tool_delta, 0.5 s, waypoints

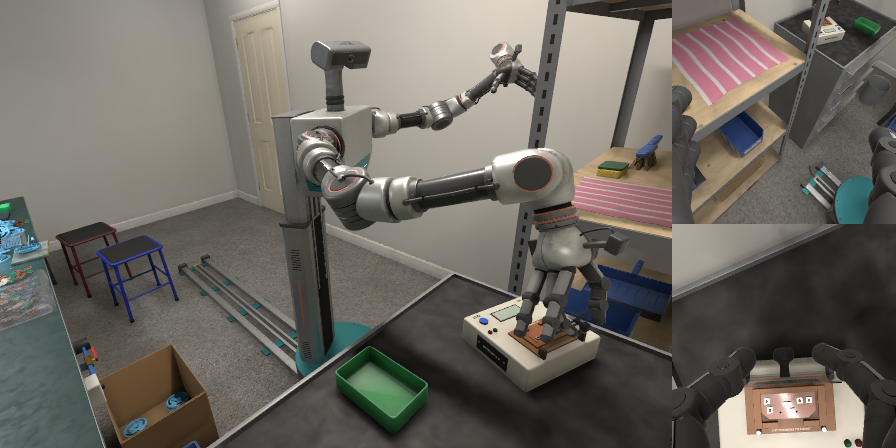R 356 376 451, 18 89 -42, -92 0 -39, 42, tips 0 -31 145, 23 103 129, 0 29 147, -23 103 129. L 620 98 1330, -11 49 -87, -99 -5 10, 126, tips 0 76 145, 23 -74 147, 0 -74 147, -23 -74 147. Base. Camera 500, -3 39 92, 100 7 0

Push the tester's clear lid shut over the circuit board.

R443501488500517500501t500500500i500500500m500500500r500500500 L500500500 B500500500
